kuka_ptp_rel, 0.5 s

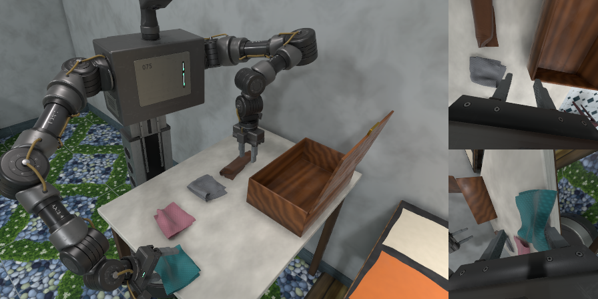R joints 74 43 -114 68 -22 49 -53, 557 -251 49, -5 82 -57, 8 -57 -82, 75. L joints 107 23 -112 127 -70 -1 110, 428 164 192, 8 1 -100, 99 14 8, 45. Torso joints 783. Base. Camera 1045 -458 822, -63 52 -57, 61 79 4

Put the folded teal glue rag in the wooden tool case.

R: PTP_REL {A1 -0.21, A2 -0.08, A3 -0.76, A4 -1.84, A5 0.21, A6 1.13, A7 -1.12}
R: GRIP(44.6)
